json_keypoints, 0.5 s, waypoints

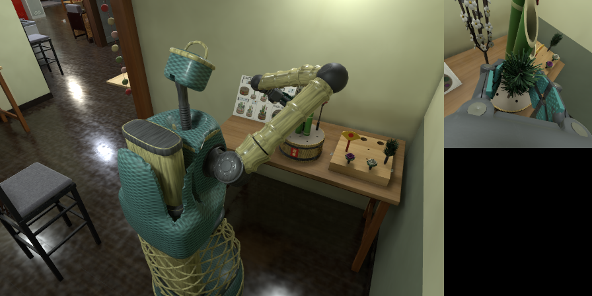R 716 -154 269, 54 -62 -57, -76 -65 0, 59. Base. Camera -629 -739 1020, 62 51 -59, 61 -79 -3
{"arm": {"points": [651.6, -79.4, 338.2, 745.6, -128.4, 269.5, 686.0, -179.6, 269.4]}, "base": [0.0, 0.0, 0.000]}

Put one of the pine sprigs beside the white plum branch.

{"arm": {"points": [689.2, -51.0, 312.7, 777.1, -107.8, 244.8, 723.3, -149.3, 244.0]}}
